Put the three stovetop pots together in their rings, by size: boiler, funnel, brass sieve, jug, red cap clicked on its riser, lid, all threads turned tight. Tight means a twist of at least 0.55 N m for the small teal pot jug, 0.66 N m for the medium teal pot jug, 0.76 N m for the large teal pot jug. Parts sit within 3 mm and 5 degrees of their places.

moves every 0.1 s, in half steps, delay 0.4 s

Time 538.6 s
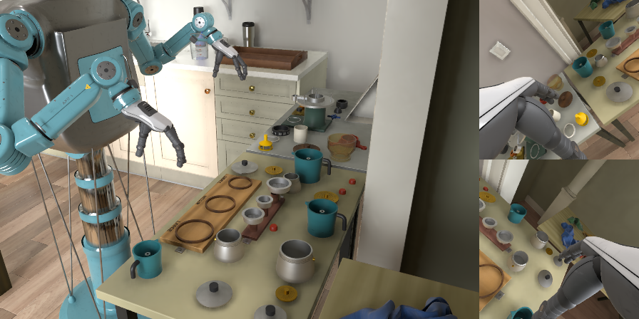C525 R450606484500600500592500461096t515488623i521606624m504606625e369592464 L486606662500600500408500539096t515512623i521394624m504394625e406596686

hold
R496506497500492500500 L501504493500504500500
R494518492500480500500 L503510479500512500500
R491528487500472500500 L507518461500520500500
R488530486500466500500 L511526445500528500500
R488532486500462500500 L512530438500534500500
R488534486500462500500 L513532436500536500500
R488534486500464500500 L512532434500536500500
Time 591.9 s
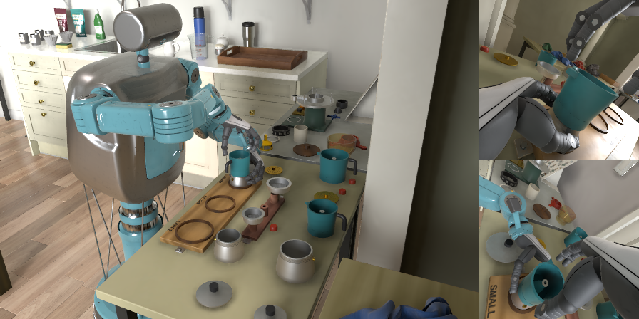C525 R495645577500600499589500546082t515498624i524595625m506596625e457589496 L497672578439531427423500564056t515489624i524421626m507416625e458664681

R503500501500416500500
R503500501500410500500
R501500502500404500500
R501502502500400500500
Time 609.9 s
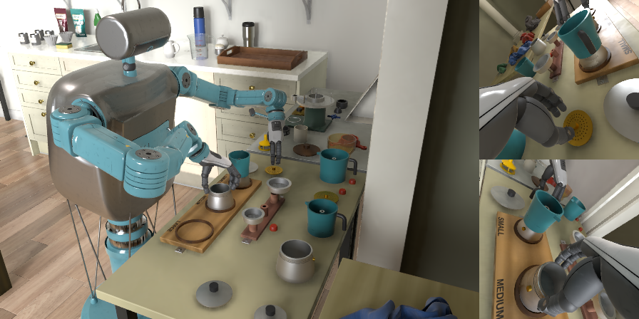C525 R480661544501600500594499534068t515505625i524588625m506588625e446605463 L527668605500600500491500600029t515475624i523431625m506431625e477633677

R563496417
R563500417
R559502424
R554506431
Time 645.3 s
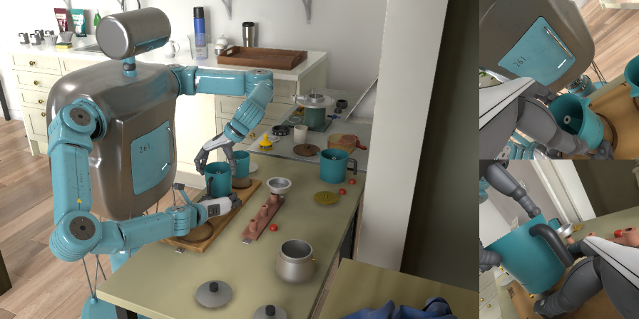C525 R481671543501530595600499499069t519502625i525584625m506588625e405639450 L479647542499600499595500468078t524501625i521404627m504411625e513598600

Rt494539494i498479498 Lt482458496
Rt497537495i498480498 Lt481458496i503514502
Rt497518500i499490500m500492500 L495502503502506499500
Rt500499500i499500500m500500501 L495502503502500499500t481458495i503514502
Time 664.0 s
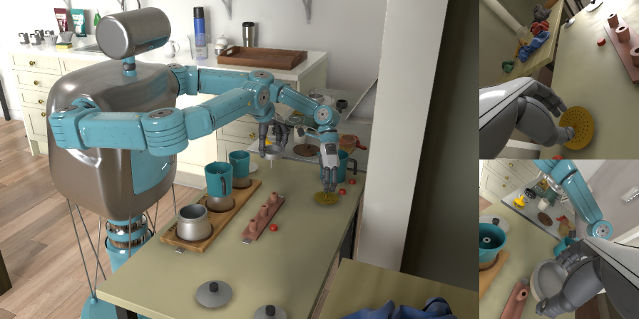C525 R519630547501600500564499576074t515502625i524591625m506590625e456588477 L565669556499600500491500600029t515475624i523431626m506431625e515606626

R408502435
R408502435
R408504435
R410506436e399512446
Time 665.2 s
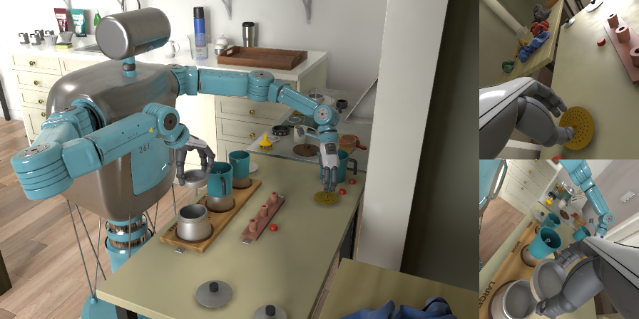C525 R465635509501600501565499576074t515502624i524591625m506590625e403591438 L565668556499600500491500600029t515475624i523431626m506431625e515606627

R500524500
hold
hold
hold
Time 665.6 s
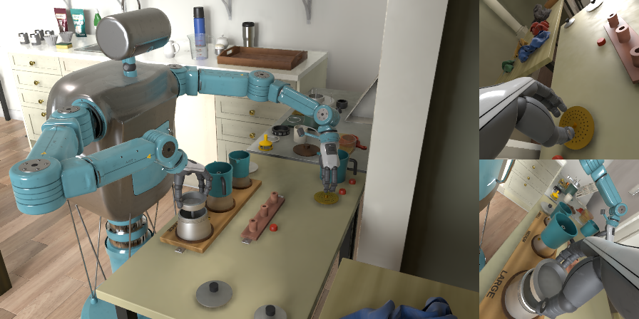C525 R464650508500600501564500577074t515502624i524591625m506590625e399599437 L565669556499600500491500600029t515475624i523431626m506431625e515606627

R499502498 L501508497
R498506496498500501500 L503516496499500498500t500497500i500505499m500503500
R499510498 L503526496t500495500m500505500
R500510500 L502530499
R500508500 L500526500m500501500
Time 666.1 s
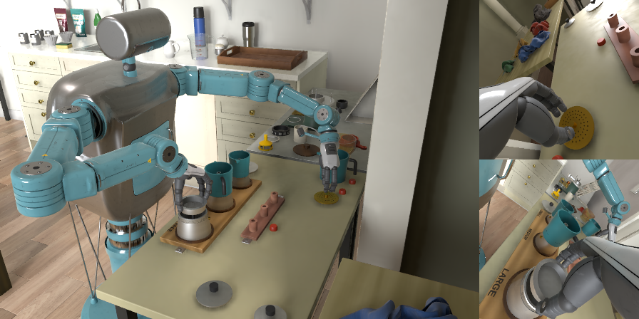C525 R464652508500600500564500577074t515502624i524591625m506590625e399600437 L566669556500600500491500600029t515475624i523431626m506431625e515606627

R500508500 L500514500m500502500
R500512500 L500506500t500496500i500504500m500505500
R500518500t501508501i499497501 L500504500
R500520500 Lt500495500m500505500
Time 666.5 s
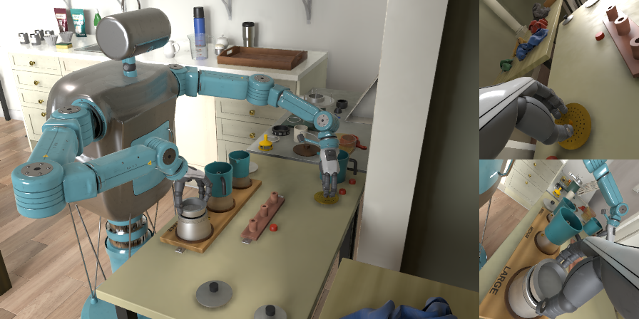C525 R463654507500600500564501577074t515502624i524591625m506590625e399601437 L566674555500600500491500600020t515471624i523436625m506436625e515609625

R500518500 Lt500496500i500504500m500505500
R500510500 Lt500496500i500504500m500505500
Lt499496500i500504500m500505500
Li500504500m500505500
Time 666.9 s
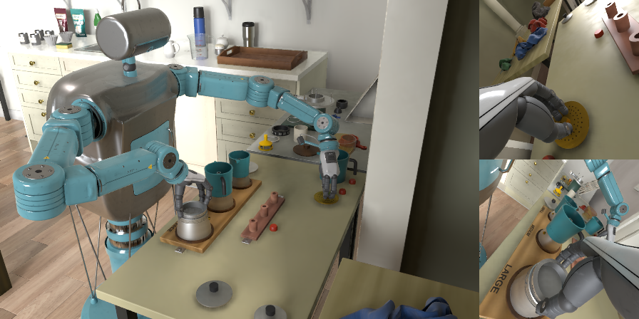C525 R463657507500600500564500577074t516502625i524591626m506590625e399602437 L566676555500600500491500600013t516468624i523439625m506440625e515611625

Lt500498499i500501500m500501499
Lt501494498i500501499m500502498
hold
Rt500506500i500498500m500496500 L500498500t500493498i499503499m500503499
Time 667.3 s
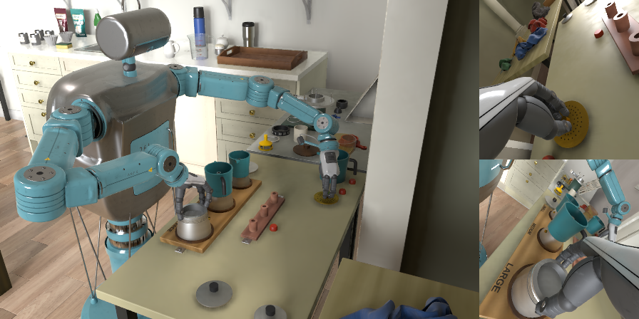C525 R463658507500600500564500577074t516502625i523591626m506590625e399603437 L566676555500600500491500600005t515465625i524443625m506445626e515611625

Rt500502500i500499500m500499500 L500484500e502484504
R499500498t500499500i500501500m500501500 L500464500e503472507
Rt500499500i500502500m500502500 L501438502
R500498500t500498500i500502500m500502500 L498416501
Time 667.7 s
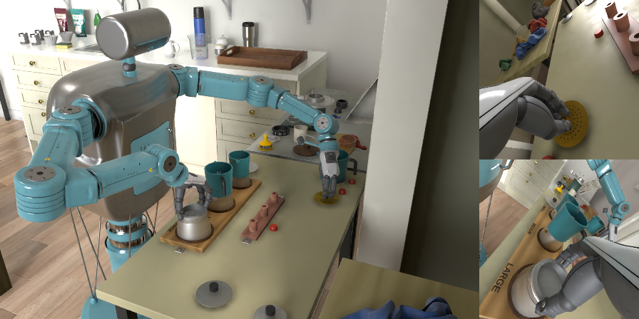C525 R463658507500600500564500577074t516502625i523591626m506590625e399603437 L566676555500600500491500600004t516463624i524443625m506445625e515611625

R500486500t500498500i500503500m500502500 L497402499
R500474500t500497500m500503500 L495404498
R500480500i500502500m500505500e497502499 L495438498
Ri500502500e499526503 L497476499t501494498
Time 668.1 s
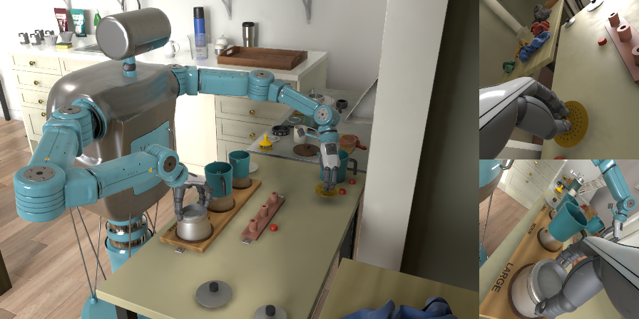C525 R463658507500600500564500577077t516500625i523592626m506592625e399603437 L566666555500600500491500600004t515463624i524443625m506445625e515606626

Rt499499500e497542504
Ri500502500e495546504 Lm500503498
Re496546506 Li499504498
Re497546508 Lt500493498
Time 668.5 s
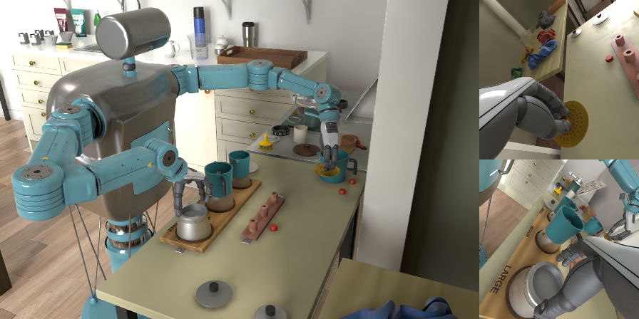C525 R463655507500600500564500576083t516497625i524595626m506596625e399602437 L565650555500600500491500600004t515463624i524443625m506445625e515597629

Re498548510
Re500550513
Re501552515
Re502554519 Le501494497
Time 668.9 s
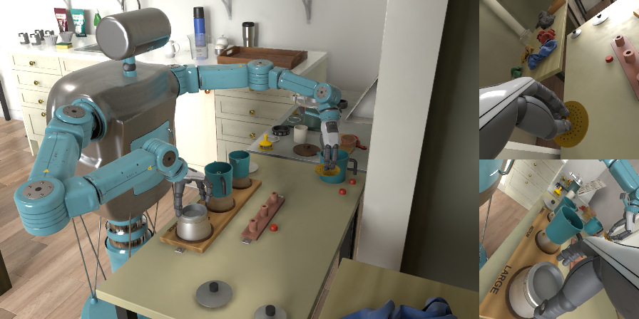C525 R463655507500600500564500577086t515496625i524597626m506597625e398611438 L565650555500600500491500600003t516463624i523443625m507446625e515597629

Re504556522
Re504558527
Re506562532
Rt500498500i500502500m500502500e511562537
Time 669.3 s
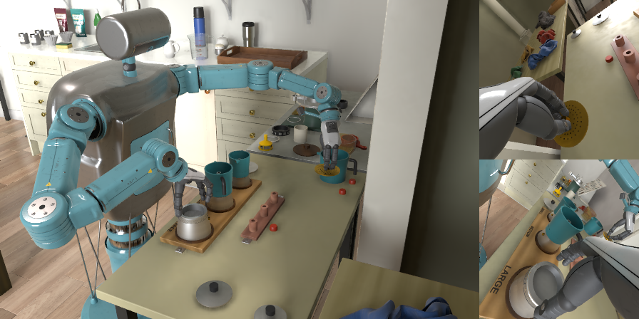C525 R463655507500600500564500577086t515496625i524598626m506597625e398622441 L565650555500600500491500600003t516463624i523443625m507446625e515597629

R501490497504506505500t500493499i500507499m500508500e512542525 L488474493
R501478493510512511500t500492499i500508499m500509500e511512510 L468436484
R499472483514518516500 L444424475
R497474475517522518500 L425440467
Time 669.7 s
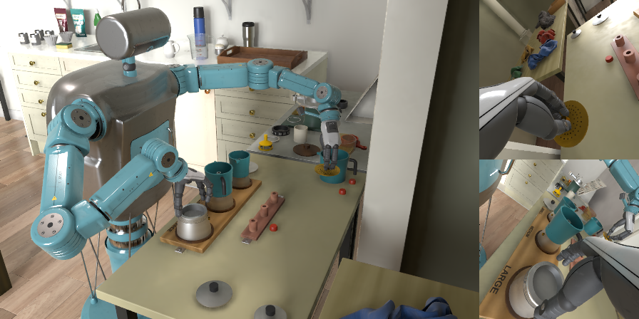C525 R463655507500600500564500576086t515496625i524598626m506597625e399634446 L565650555500600500491500600003t516463624i523443625m507446625e515596629

R498482472519522517500 L412468459
R499490474521522517500t500499500 L408486455e494470507
R498494477521524517500 L404494455e495468498
R498494477523524516500 L401498454e497472488
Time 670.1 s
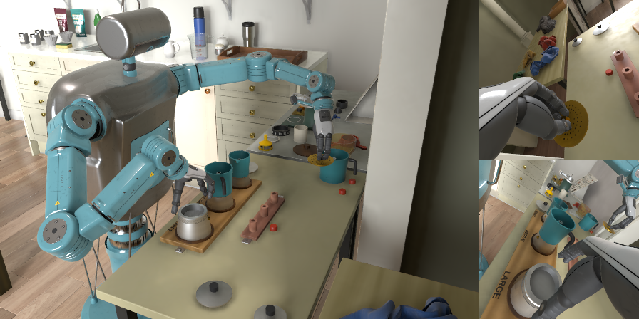C525 R463650505492599508572500570096t515489623i524605625m507606625e400639449 L557638551501600500491500600003t516463624i523443625m507446625e514590632

R497494475523524516500 L404500455e497474484
R496496473525524515500 L404500455e497472475
R495496471524522513500 L404498455e496470464
R494498469525522510500 L404500455e497470460
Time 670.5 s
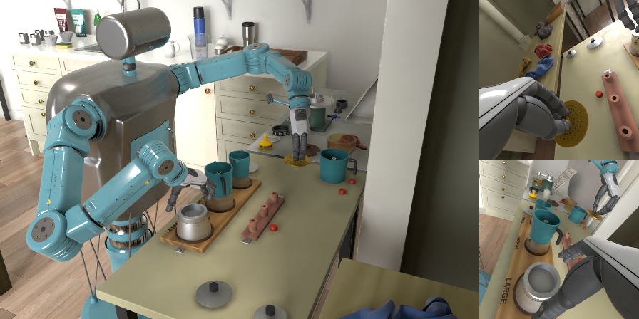C525 R462648500482595526583500556096t515487623i524605625m507606625e395637448 L537635542501600500491500600003t516463624i523443625m507446625e513583634

R495498467525524510500 L404500455e494470454
R493498466527524510500 L404500455e491468447
R493498466526522508500 L404500455
R493500466526522508500 L404500455
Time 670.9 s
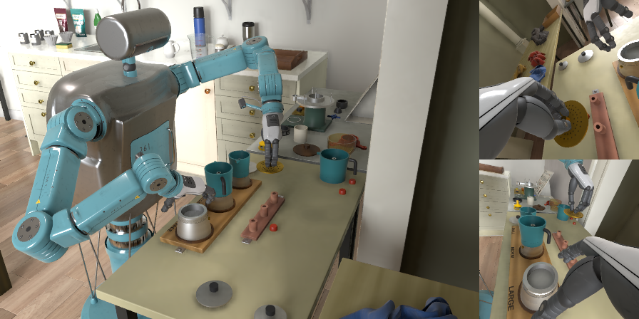C525 R461646495479586546591500542096t515488623i524605625m507606625e388637447 L516635532501600500491500600003t516463624i523443625m507446625e512577628

R492500468527524505500 L405500454
R493500470527524505500 L404500455
R492502473527522505500 L404510455e474484422
R493502475528522502500 L408520455e472490421
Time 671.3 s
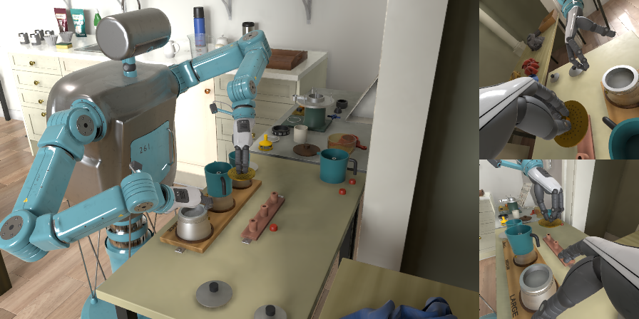C525 R460645489483574565597500525096t515488623i524605625m507606625e379636447 L495635522501600500491500600003t516463624i523443625m507446625e510571617

R493504475529524500500 L420540462
R493504477529524500500 L438558472
R494504478526522499500 L463560482
R492504479523520498500 L483548492
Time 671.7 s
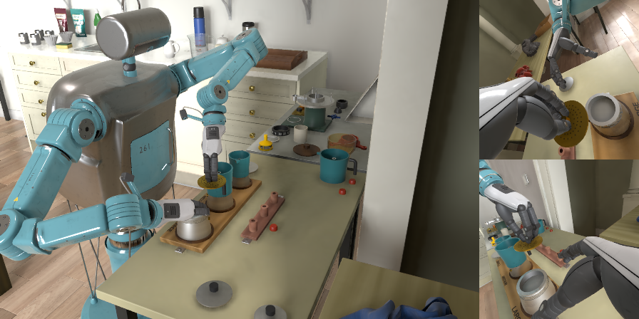C525 R459645483493559580600500508096t515488623i524605625m507607625e370637450 L475637512501600500491500600003t516463624i523443625m507446625e506567601

R492506477522518499500 L495528498
R492510473519514498500
R495510480513510499500
R498506492
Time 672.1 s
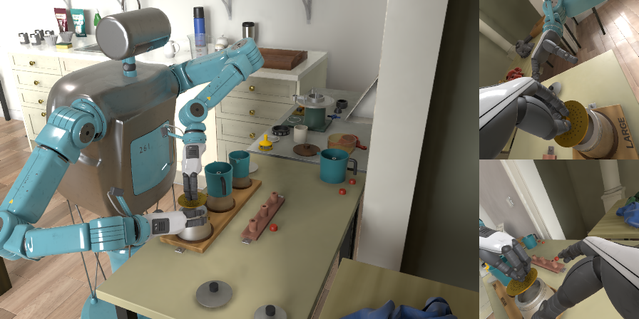C525 R458645478509542591600499491096t515488623i524605625m507607625e363642456 L463648507500600500491500600003t516463624i523443625m507446625e502571587

L501500502
R500500500
hold
hold
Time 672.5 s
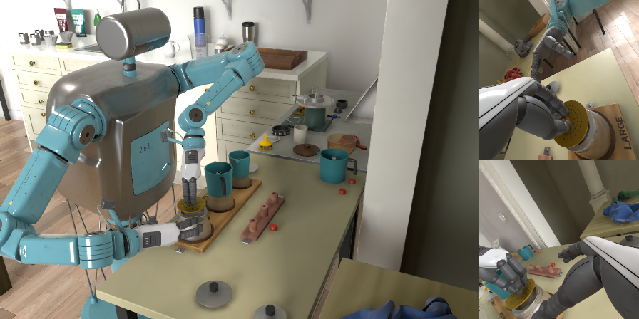C525 R457646474518531593598500481096t515488623i524605625m507607625e360646461 L463650507500600500491500600003t516463624i523443625m507446625e502574585

L501506502
L503512501501500502500
L503512501
L500510500
L498510501
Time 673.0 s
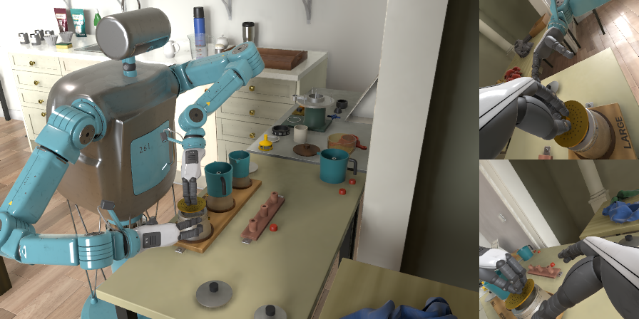C525 R457646474518531593598500481096t515488623i524605625m507607625e360646461 L463650507500600500491500600003t516463624i523443625m507446625e503574586

L500510500
L500510500
L500510500
L500508500
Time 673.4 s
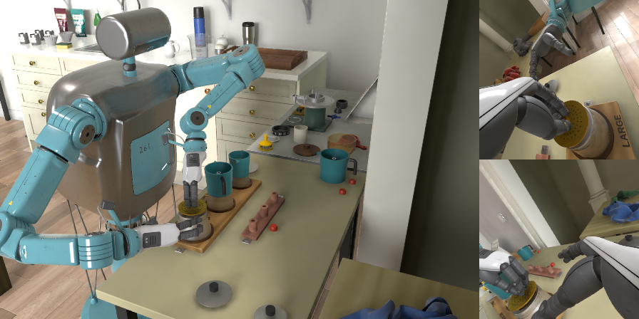C525 R457646474518531593598500481096t515488623i524605625m507607625e360646461 L463653507499600500491500600003t516463624i523443625m507446625e503576585

hold
hold
hold
Lt501496499i500502500m500501500
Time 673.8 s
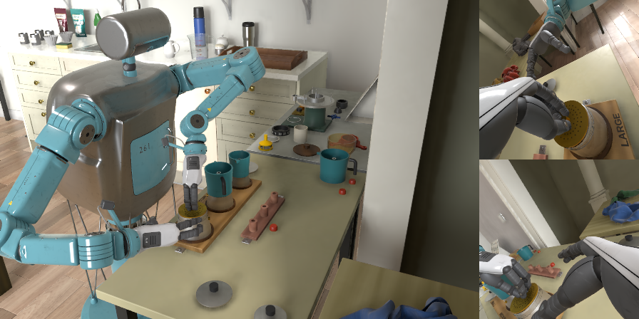C525 R457646474518531593598500481096t515488623i524605625m507607625e360646461 L463655507500600500491500600003t516463624i523443625m507446625e503578585

L500498500t500501500i500501500m500501500
Li500499500m500499500
Lt500502500i500498500m500498500
Lt500502500i500497500m500497500
Lt500503500i500497500m500497500
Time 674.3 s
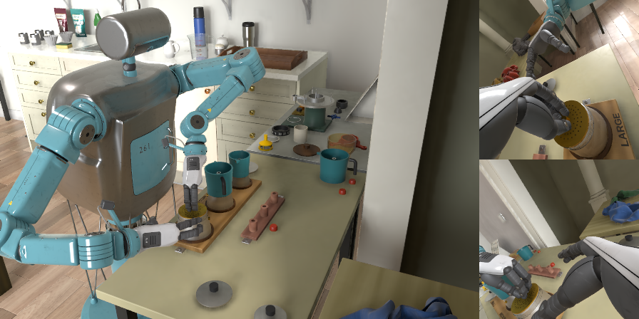C525 R457646474518531593598500481096t515488623i524605625m507607625e360646461 L463655507500600500491500600004t516463624i524443625m507445625e503578585

Lt500505500i500494500m500492500
L500496500t500505500i500496500e498492501
L500484500i500497500e494482501
L501468502e495472509
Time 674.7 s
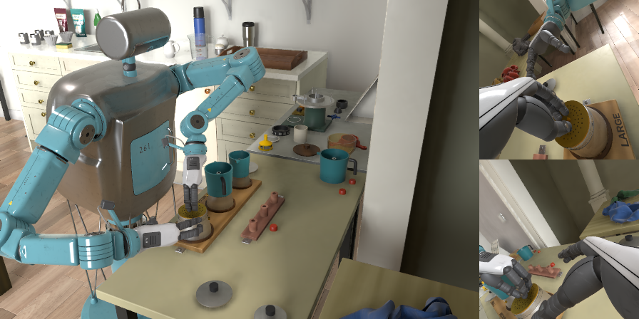C525 R457646474518531593598500481096t515488623i524605625m507607625e360646461 L463655507500600500491500600009t516466624i524441625m507443625e503578585

Re500502500 L508442507t500506500i500494500m500493500e498458523
L520426515t500512500i500488500m500488500e499448540
L543428531t500516500i500484500m500484500
L562444548t500518500i500482500m500483500
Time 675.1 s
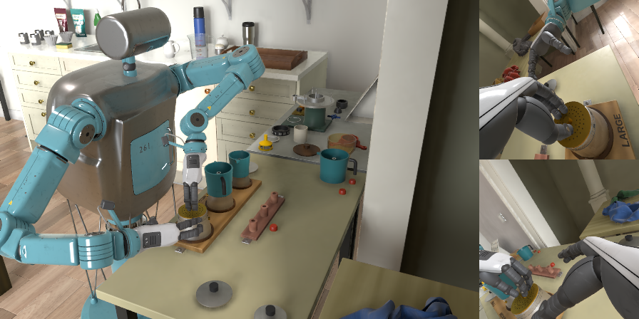C525 R457646474518531593598500481096t515488623i524605625m507607625e360646461 L463653507500600500491500600020t516471624i524436625m507436625e503576585

L576466557t500519500i500482500m500482500
L584484560t500519500i500483500m500482500
L584494562t500518499i500483500m500482500e519506593
L585498564t500515499m500485500
